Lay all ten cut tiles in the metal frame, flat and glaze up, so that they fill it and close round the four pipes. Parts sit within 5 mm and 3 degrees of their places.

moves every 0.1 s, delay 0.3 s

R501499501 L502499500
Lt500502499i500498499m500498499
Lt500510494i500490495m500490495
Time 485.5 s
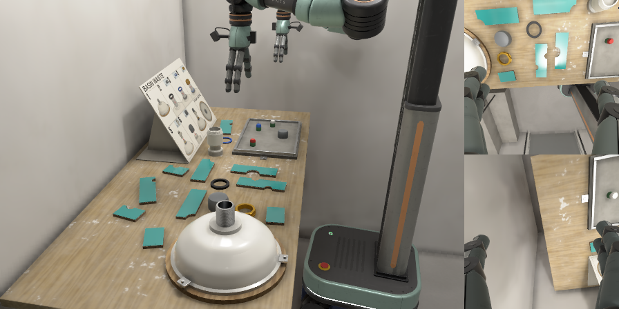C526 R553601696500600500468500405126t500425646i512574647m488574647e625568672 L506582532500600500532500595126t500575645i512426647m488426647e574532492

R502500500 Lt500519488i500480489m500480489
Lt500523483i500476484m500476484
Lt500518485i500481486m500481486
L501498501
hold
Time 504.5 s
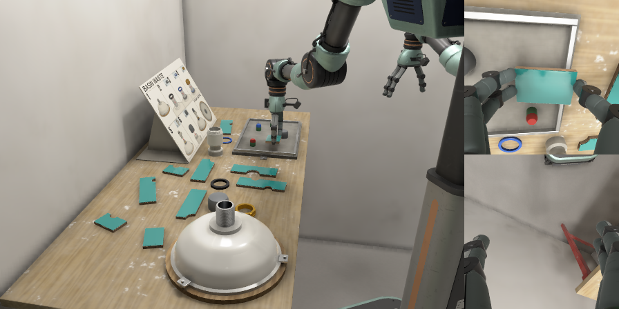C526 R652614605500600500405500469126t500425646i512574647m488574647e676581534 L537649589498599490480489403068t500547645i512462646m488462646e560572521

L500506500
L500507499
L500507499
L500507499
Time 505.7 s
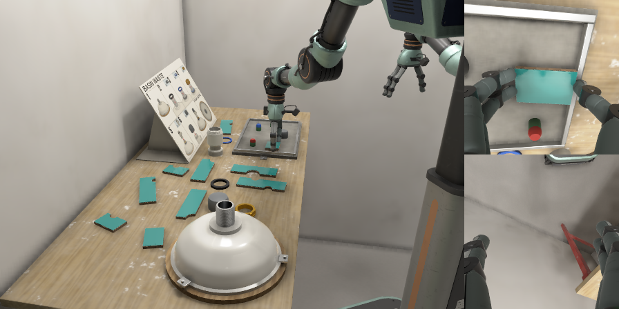C526 R652614605500600500405500469126t500425646i512574647m488574647e676581534 L537656590499600491480491402068t500547645i512462646m488462646e558570524

hold
Lt500489499i500509499m500509499
Lt500496500i500503500m500503500
Lt500501500i500499500m500499500
Lt500502500i500498500m500498500
Lt500503500i500496500m500496500
Lt500503500i500495500m500495500
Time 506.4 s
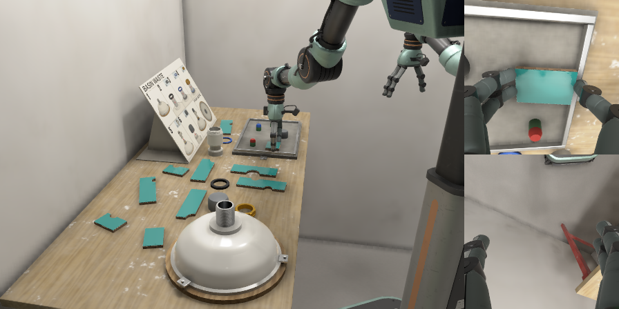C526 R652614605500600500405500469126t500425646i512574647m488574647e676581534 L537656590500600491480491402070t500549645i512461646m488462646e558570524

Lt500504500i500491500m500488500
Lt500500501i500492500m500487500
Lt500498500i500493500m500488500
Li500497500m500491500
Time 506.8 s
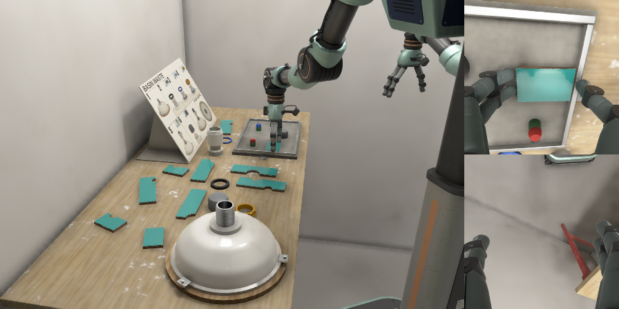C526 R652614605500600500405500469126t500425646i512574647m488574647e676581534 L537656590500600491480491402077t500552645i512458646m488459646e558570524

L500499499i500499500
L500493499
L500485499
L500478499m500503500
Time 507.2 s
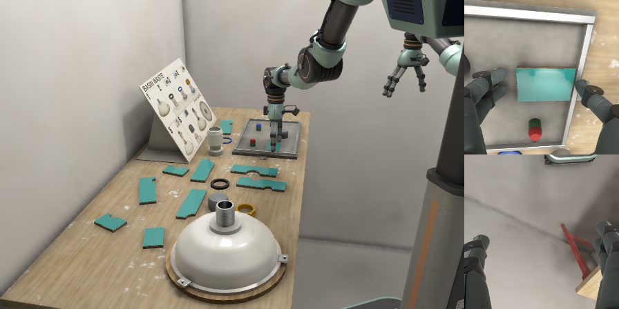C526 R652614605500600500405500469126t500425646i512574647m488574647e676581534 L537656590500600491480491402084t500551645i512450646m488448646e558570524

L501477498m500505500
L501484498m500505500
hold
hold
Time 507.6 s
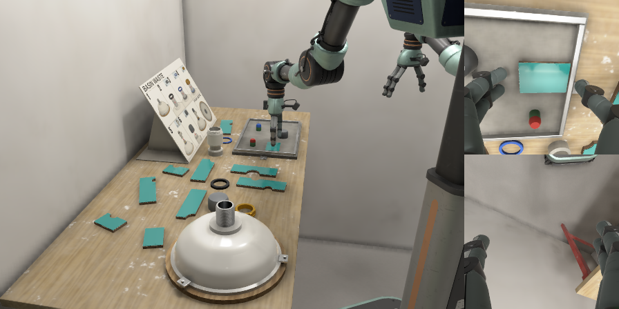C526 R652614605500600500405500469126t500425646i512574647m488574647e676581534 L537649590500600491480491402084t500550645i512450646m488447646e559572521

hold
L491490488t500505500i500496500m500496500
L480482474t500513500i500487500m500488500
L469485458501500500500t500522500i500484501m500484501
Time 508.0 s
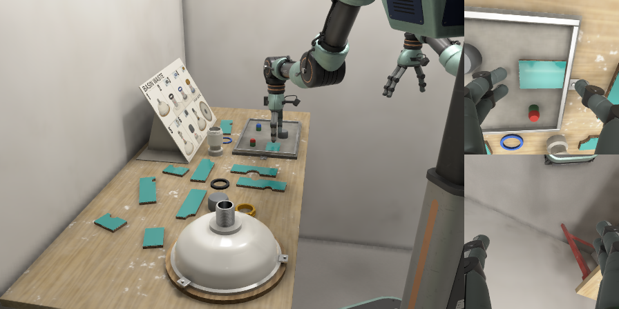C526 R652614605500600500405500469126t500425646i512574647m488574647e676581534 L537647590500600490480491402083t500550645i512450646m488450646e559572521

L463494450502500500500t500524497i500479498m500479498
L459499445t500526491i500473491m500473491
L457500444501500500500m500479491
L458500446502500500500
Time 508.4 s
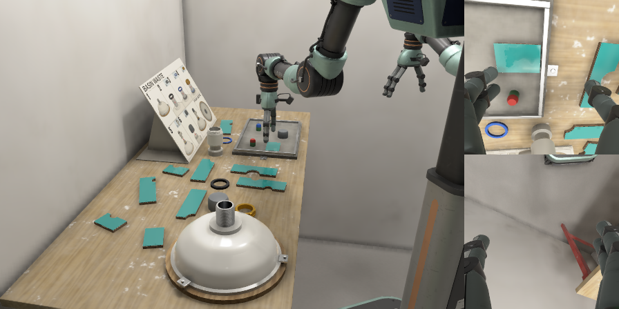C526 R652614605500600500405500469126t500425646i512574647m488574647e676581534 L528643579500600492480492402114t500567646i512436647m488436647e556576511

L459499446t500504498
L461499447502500500500t500502499
L459499445
L460499446502500500500
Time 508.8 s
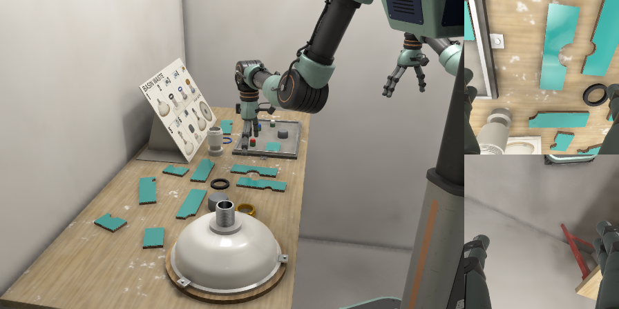C526 R652614605500600500405500469126t500425646i512574647m488574647e676581534 L511643556500600494480494402126t500588637i512414639m488413638e542578488

L460499446
L460499446502500500500
L459499446
L460499446502500500500
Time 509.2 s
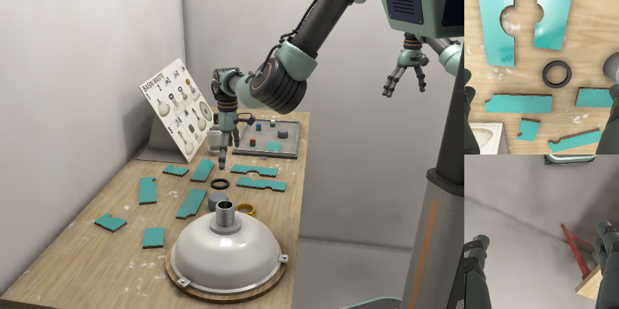C526 R652614605500600500405500469126t500425646i512574647m488574647e676581534 L492643531500600497480497402126t500590637i512413638m488412638e520564462

L462501449
L468511457501500500500
L478519469
L490515484
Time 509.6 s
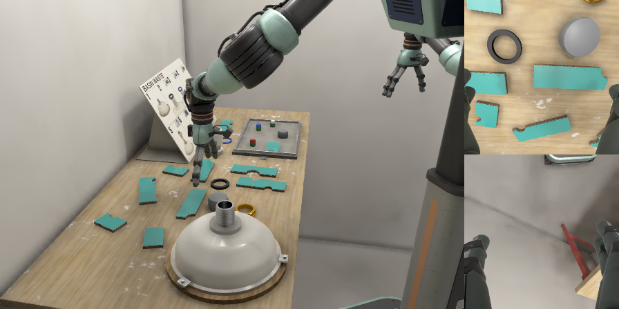C526 R652614605500600500405500469126t500425646i512574647m488574647e676581534 L475643510500600499480499402126t500590637i512413638m488412638e507544450

L497506493
hold
hold
hold
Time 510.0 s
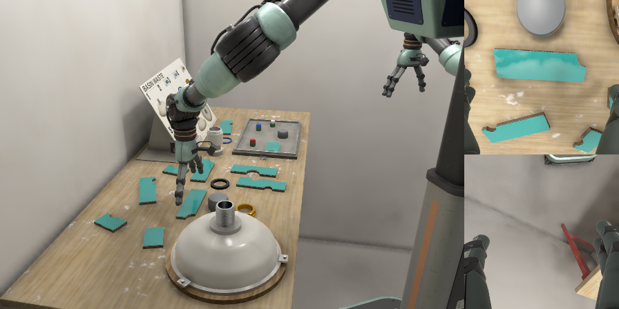C526 R652614605500600500405500469126t500425646i512574647m488574647e676581534 L469649501500600500480500402126t500590637i512413638m488412638e508545449

hold
L502498500
hold
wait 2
L500513500
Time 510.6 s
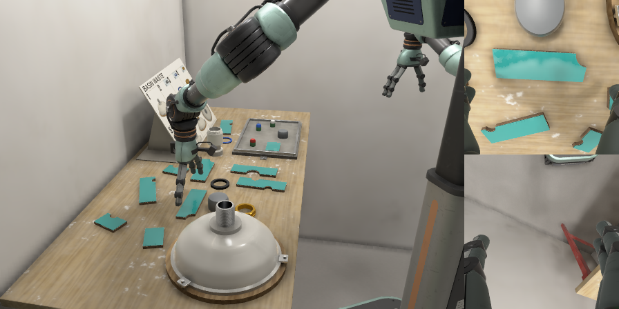C526 R652614605500600500405500469126t500425646i512574647m488574647e676581534 L469649501500600500480500402126t500590637i512413638m488412638e508545449

L500528500501500500500
L503533500
L502526500
L501514500
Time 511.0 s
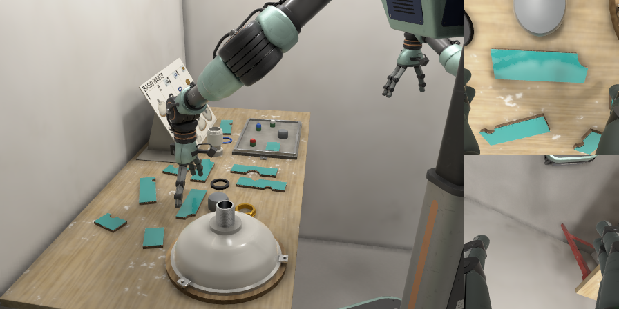C526 R652614605500600500405500469126t500425646i512574647m488574647e676581534 L469654501500600500480500402126t500590637i512413638m488412638e511551452

hold
hold
hold
Lt500493504i500505503m500504503
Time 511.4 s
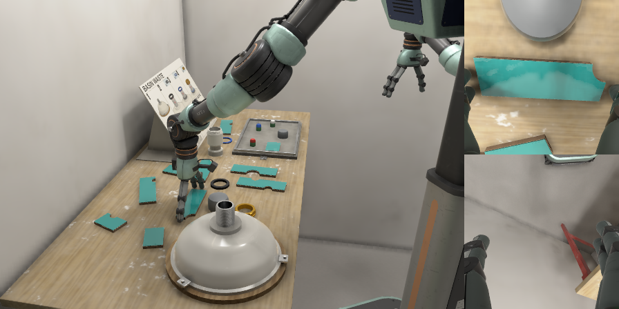C526 R652614605500600500405500469126t500425646i512574647m488574647e676581534 L469662502500600500480500402126t500590637i512413638m488412638e515557456

hold
Lt500494504i500504503m500504503
Lt500497502i500503502m500505503
Lt500497502i500503502m500505503
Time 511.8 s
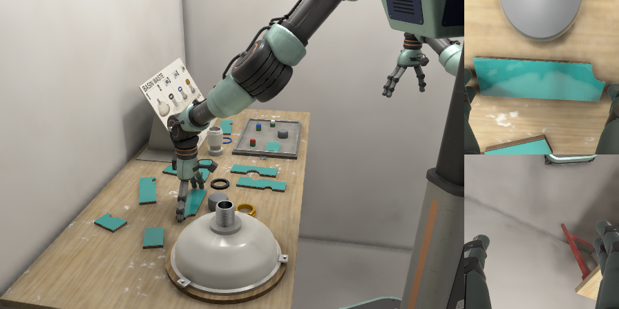C526 R652614605500600500405500469126t500425646i512574647m488574647e676581534 L469662502500600500480500402126t500586638i512415639m488414639e515557456

Lt500496503i500504503m500505503
Lt500501500i500504503m500499500
Lt500499500i500501500m500501500
Lt500493503i500504501m500505502
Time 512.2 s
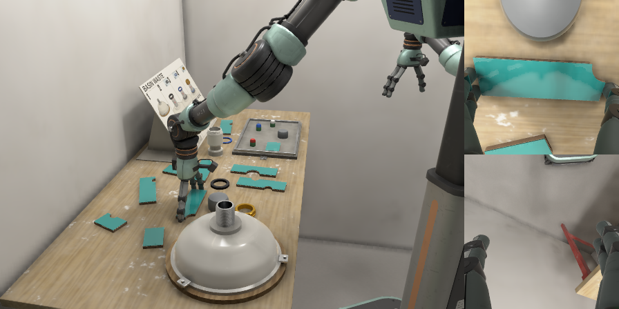C526 R652614605500600500405500469126t500425646i512574647m488574647e676581534 L469662502500600500480500402126t500583641i512418642m488418642e515557456

Lt500487505i500508503m500510504
L501489499t500487506i500509504m500510505
L501472499t500487505i500510504m500511504
L503457507500495500500t500487505m500511504
L508449519500485500500
L513455535500477500500
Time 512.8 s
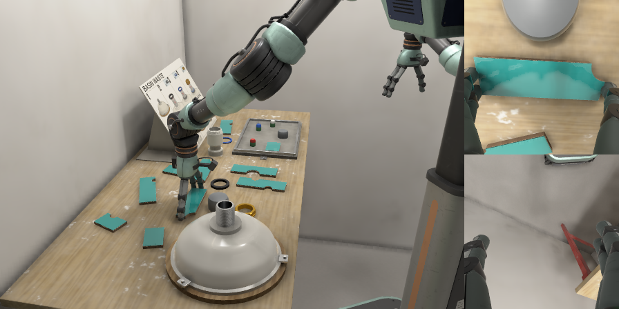C526 R652614605500600500405500469126t500425646i512574647m488574647e676581534 L469659502500600500480500402126t500581642i512420643m488420643e515556455

L518472549500473500500
L520487560500470500500
L520496561500470500500
L523498561501469500500
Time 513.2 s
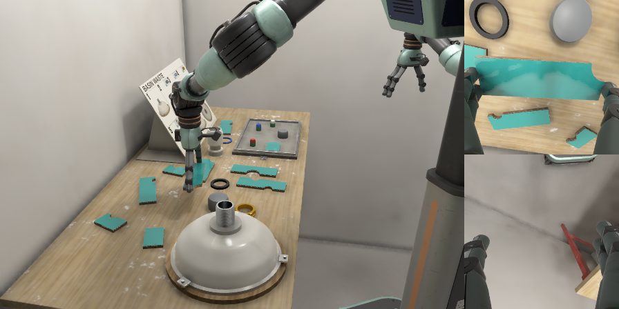C526 R652614605500600500405500469126t500425646i512574647m488574647e676581534 L473641514499600500508500400126t500581642i512420643m488420643e507546452

L528499557501468500500
L538498550500467500500
L549499537500468500500
L557499524500469501500
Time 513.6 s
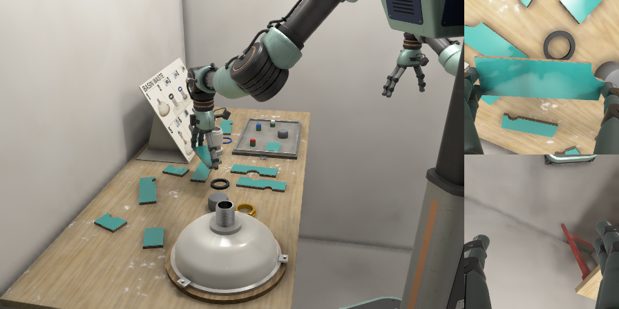C526 R652614605500600500405500469126t500425646i512574647m488574647e676581534 L482640540500600500550500414126t500581642i512420643m488420643e517564470

L563499513500470501500
L565499507501471500500
L565499505501472500500
L561505505500476500500
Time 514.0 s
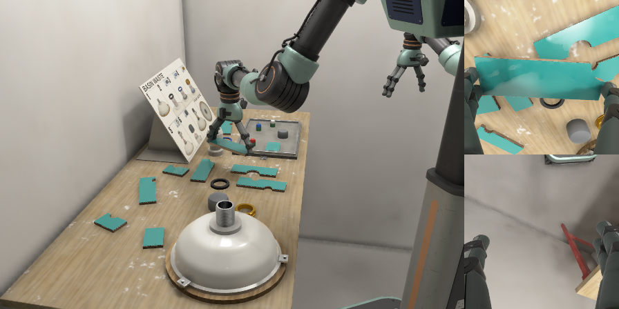C526 R652614605500600500405500469126t500425646i512574647m488574647e676581534 L501640551499600499580500440126t500581642i512420643m488420643e528572477

L554514505500482499500
L539515504500489499500
L518508501500495500500
hold
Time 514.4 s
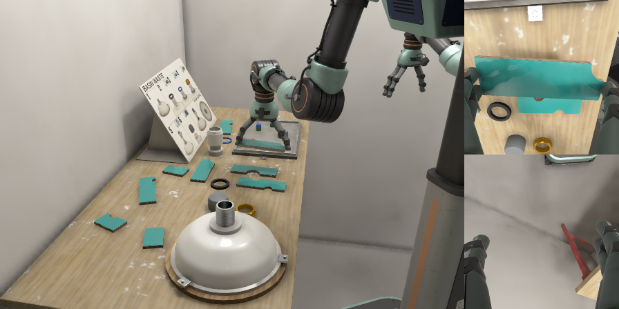C526 R652614605500600500405500469126t500425646i512574647m488574647e676581534 L527642554499600500596501473126t500581642i512420643m488420643e548580478

hold
hold
hold
B501499500
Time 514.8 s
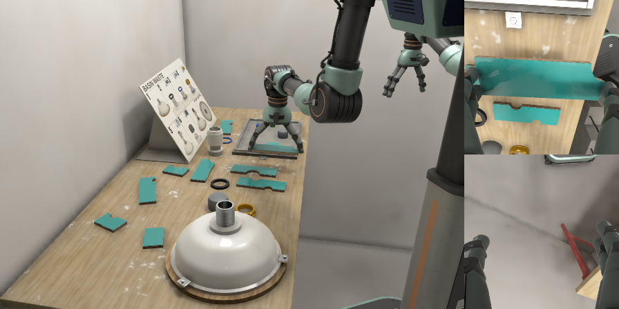C526 R652614605500600500405500469126t500425646i512574647m488574647e676581534 L534645555499600500598501480126t500581642i512420643m488420643e559582479

B506494500
B516485500
Lm500512505 B527475500
B537466500
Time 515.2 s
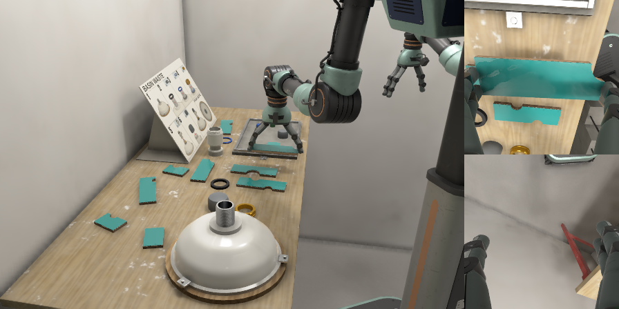C526 R652614605500600500405500469126t500425646i512574647m488574647e676581534 L534645555499600500598501480126t500581642i512420643m488420643e559582479

B543460499
B545458499
B543460500
B538465500
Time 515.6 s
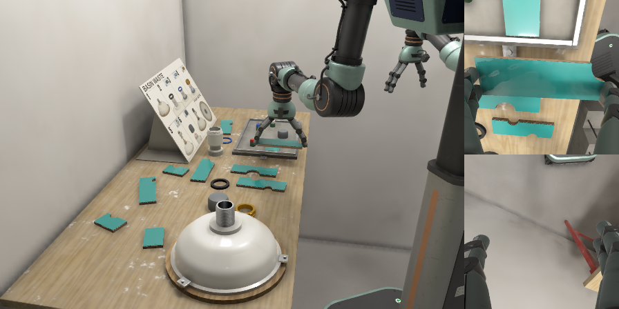C526 R659613620500600500405500469126t500425646i512574647m488574647e682581546 L540645569500600500598500480126t500581642i512420643m488420643e564582491

B529474500
B519483500
hold
hold
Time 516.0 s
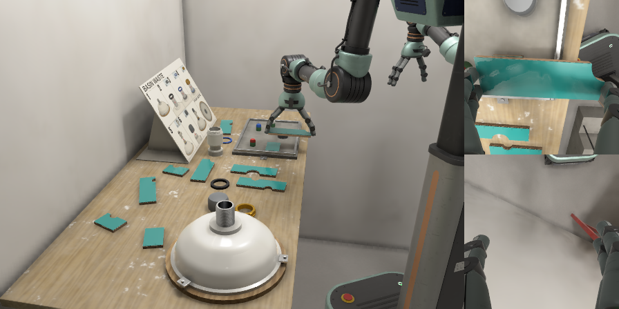C526 R670614643500600499405500469126t500425646i512574647m488574647e692581568 L551645592499600500598501480126t500581642i512420643m488420643e575582513

hold
hold
hold
hold
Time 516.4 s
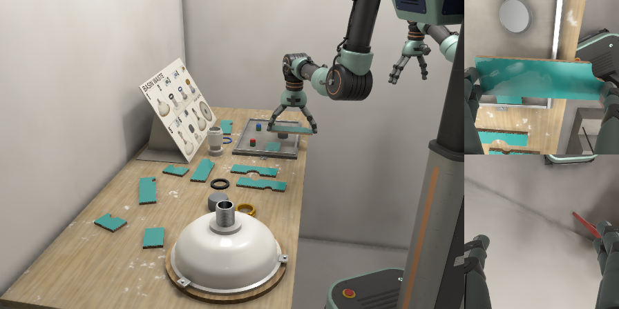C526 R671613645500600500405500469126t500425646i512574647m488574647e694581573 L552645594499600500598501480126t500581642i512420643m488420643e577582519

hold
hold
hold
hold
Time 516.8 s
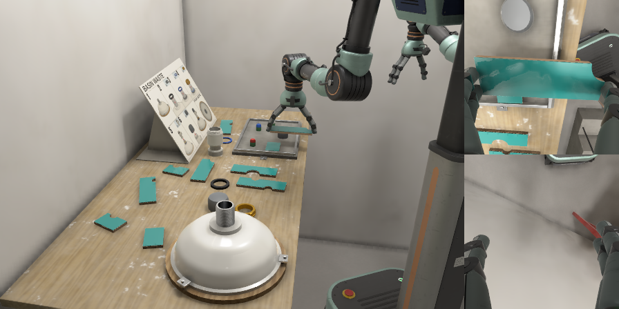C526 R671614646500600500405500469126t500425646i512574647m488574647e694581574 L552645595499600500598500480126t500581642i512420643m488420643e577582519

L500499499500498500500
L500500500500490500500
L501500500500481501500
L501501500500473501500
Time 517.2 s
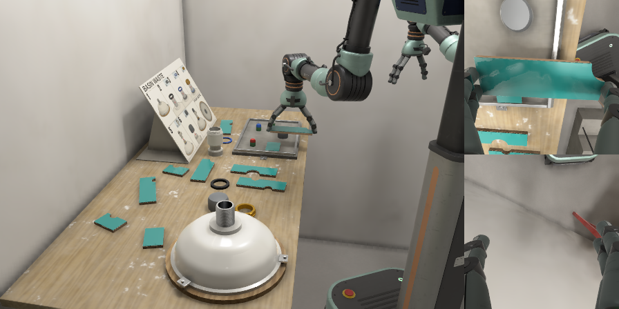C526 R671614645500600500405500469126t500425646i512574647m488574647e694581574 L552645595500600500598500481126t500581642i512420643m488420643e577582519

L501501499500468501500
L500501499499465501500
L500501499499465501500
L500500499500465501500
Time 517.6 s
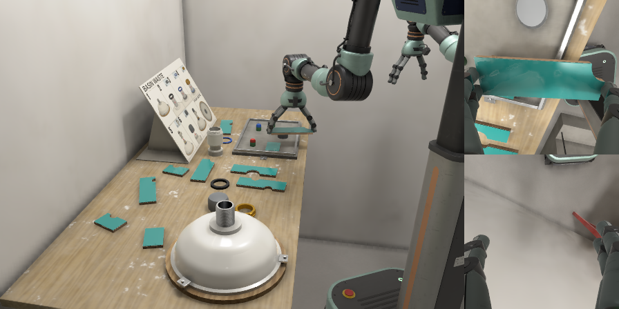C526 R671614645500600500405500469126t500425646i512574647m488574647e694581574 L552646595499600499599502515126t500581642i512420643m488420643e578582520

L500500499500466501500
L500501499500465502500
L500501499500465502500
L500501500500464502500
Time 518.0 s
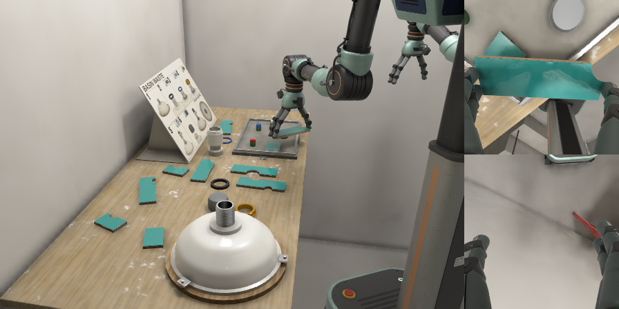C526 R671614645500600500405500469126t500425646i512574647m488574647e694581574 L552647595498600498583503556126t500581642i512420643m488420643e578582521

L500501500500466502500
L500503499501471502500
L500505499501477501500
L500504499500487501500
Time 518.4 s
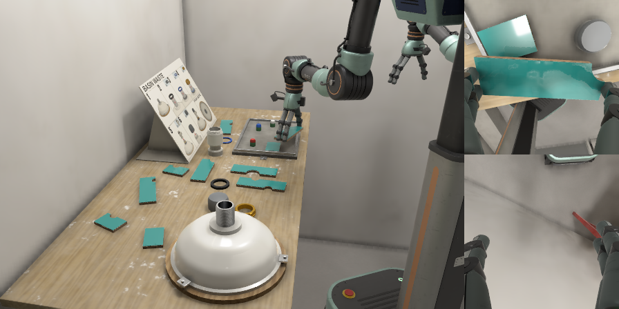C526 R671614645500600500405500469126t500425646i512574647m488574647e694581574 L552648595497600496546505589126t500581642i512420643m488420643e578582522

hold
L500499499500500500500
hold
hold
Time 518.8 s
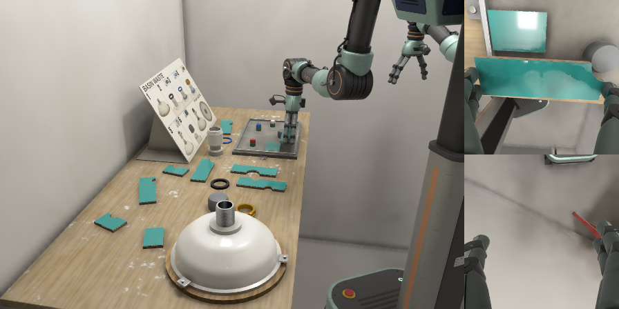C526 R671614645500600500405500469126t500425646i512574647m488574647e694581574 L552650595496600496519505598126t500581642i512420643m488420643e579582522

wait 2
L501503500
L501507501500499500500
L501510501
L500511499
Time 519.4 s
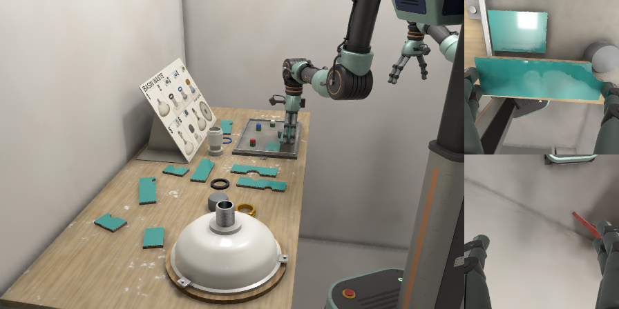C526 R671614645500600500405500469126t500425646i512574647m488574647e694581574 L551650595497600496520505598126t500581642i512420643m488420643e578582522

L501510499
L501508499
L501506499
L500505499
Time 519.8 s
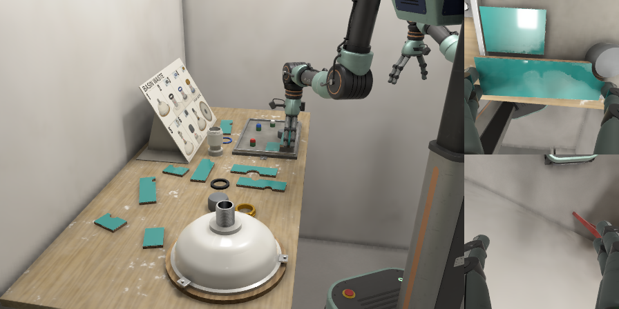C526 R671614645500600500405500469126t500425646i512574647m488574647e694581574 L552654595497600496519505598126t500581642i512420643m488420643e579582523

hold
hold
hold
L500500499t500494503i500504502m500506503
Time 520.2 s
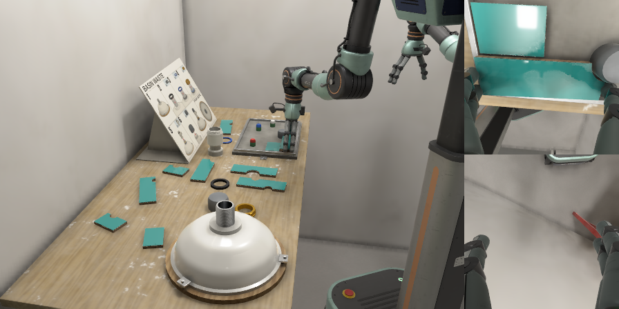C526 R671614645500600500405500469126t500425646i512574647m488574647e694581574 L552657595497600496519505598126t500581642i512420643m488420643e579582524

Lt500499500i500500501m500500501
Lt500501499i500498499m500499499
Lt500503498i500498498m500498498
Lt500505497i500496497m500496497
Lt500507496i500494496m500494496
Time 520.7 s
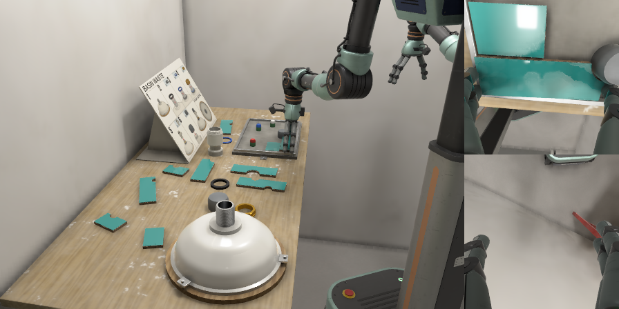C526 R671614645500600500405500469126t500425646i512574647m488574647e694581574 L552657595497600495519505598126t500581642i512419643m488419643e579582524

hold
hold
Lm500498499
Li500499499m500499499
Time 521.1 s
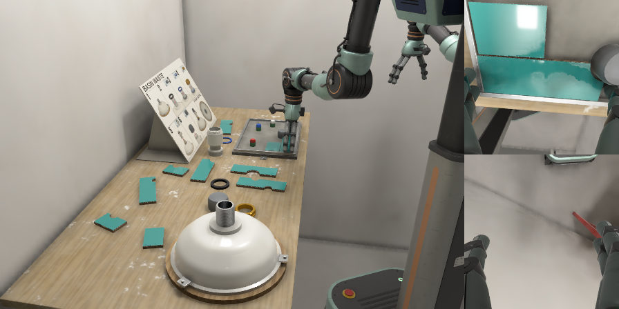C526 R671614645500600500405500469126t500425646i512574647m488574647e694581574 L552658595497600496519505598126t500587638i512415640m488415640e579582524

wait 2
L501489499
L501472499
L500455499
L500443499
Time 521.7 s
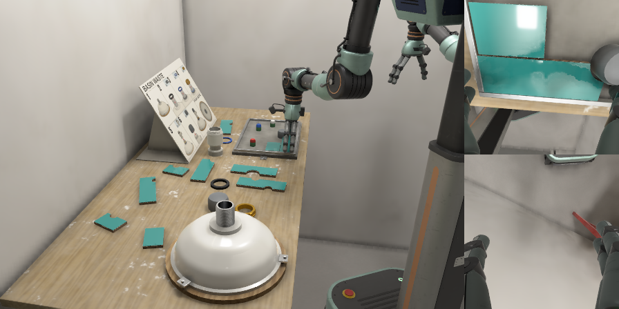C526 R671614645500600500405500469126t500425646i512574647m488574647e694581574 L552657595497600496519505598126t500589637i512412638m488412638e579582524

L494439496
L483444490500500499500
L468459482
L455479474501500499500
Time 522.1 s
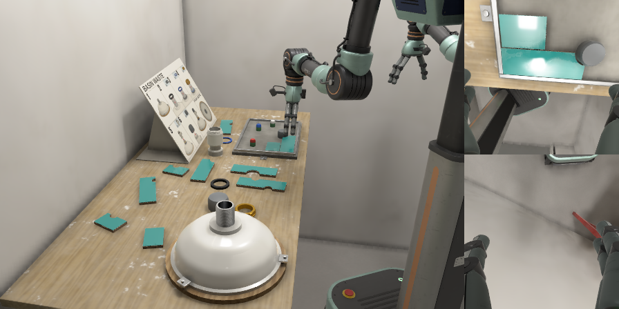C526 R671614645500600500405500469126t500425646i512574647m488574647e694581574 L551638595497600496519504598126t500589637i512412638m488412638e578582522

L446494469
L443498467
L443499468501501499500
L444499468
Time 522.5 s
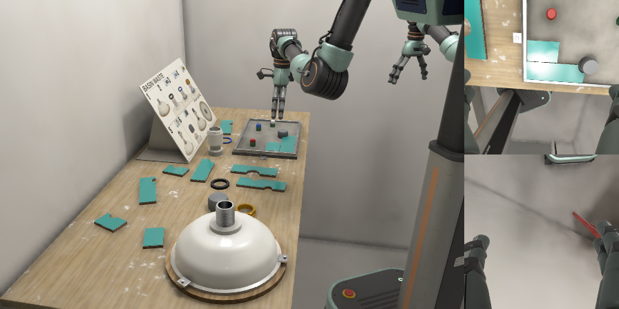C526 R671614645500600500405500469126t500425646i512574647m488574647e694581574 L534624586497600497519503598126t500589637i512412638m488412638e552574509

L444499468501500499500
L445499469
L444499469501500499500
L445499469
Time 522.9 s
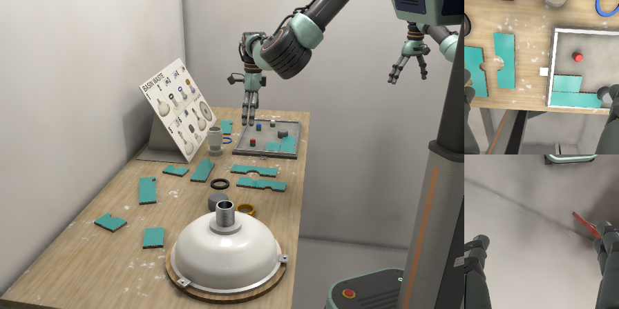C526 R670614645500600500405500469126t500425646i512574647m488574647e694581574 L511625572499600498520502598126t500589637i512412638m488412638e528551497

L445501469501500500500
L446507469501500500500
L456521475
L473542483501500500500
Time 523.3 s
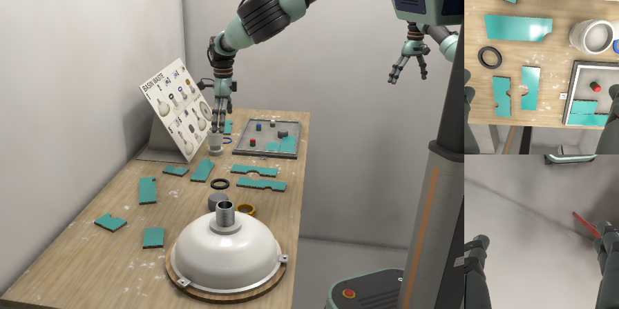C526 R670614645500600500405500469126t500425646i512574647m488574647e694581574 L490625561500600499520501598126t500589637i512412638m488412638e518536495

L491553493
L500551498
L503536501
L504518502
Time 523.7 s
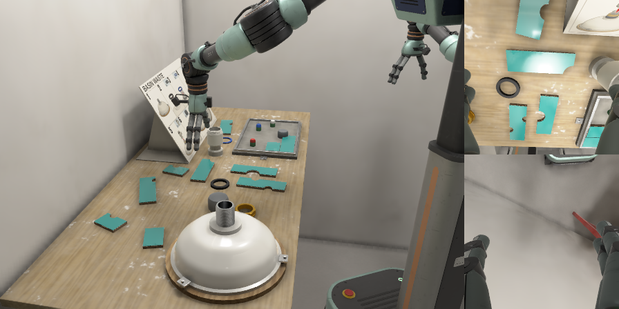C526 R670614645500600500405500469126t500425646i512574647m488574647e694581574 L474640552501600501520499598126t500589637i512412638m488412638e523547500

hold
L501499499
hold
hold
